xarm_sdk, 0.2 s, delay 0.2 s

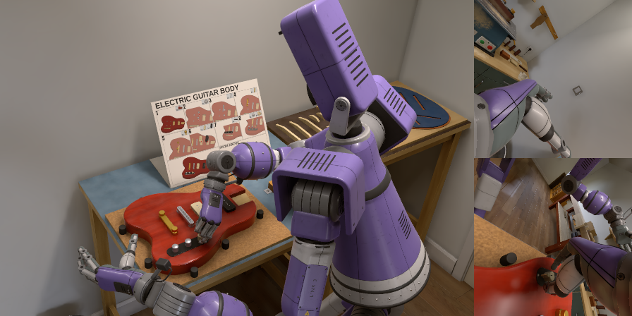R 392 89 79, 31 29 -91, -60 80 5, 16, tips 15 25 124, 15 68 125, 7 43 74, -10 40 66. L 431 432 309, 72 -70 0, -69 -71 12, 96, tips 15 12 123, 21 -106 124, 4 -106 125, -13 -107 122. Base. Camera -190 1085 1181, 35 -73 -58, -88 -47 5
right.set_servo_cartesian([391.9, 89.5, 78.9, 177.0, 24.8, -144.0])
right.set_gripper_position(142)
right.move_thumb(15.3, 24.8, 124.2)
right.move_index(14.8, 68.5, 125.2)
right.move_middle(6.7, 43.3, 73.6)
right.move_ring(-9.8, 40.4, 65.8)
left.set_servo_cartesian([430.5, 431.8, 308.9, 87.8, -82.9, 48.1])
left.set_gripper_position(850)
left.move_thumb(15.0, 12.0, 123.1)
left.move_index(21.1, -105.6, 124.2)
left.move_middle(4.0, -106.2, 125.3)
left.move_ring(-12.5, -106.9, 121.5)
base.move(0.0, 0.0, 0.0)

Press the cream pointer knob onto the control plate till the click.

right.set_servo_cartesian([400.8, 75.4, 99.0, 182.7, 25.0, -144.2])
right.set_gripper_position(138)
right.move_thumb(15.0, 24.5, 124.2)
right.move_index(14.8, 68.0, 125.1)
right.move_middle(6.6, 43.3, 73.2)
right.move_ring(-9.8, 40.4, 65.9)
left.set_servo_cartesian([430.5, 431.8, 309.0, 87.7, -82.9, 48.3])
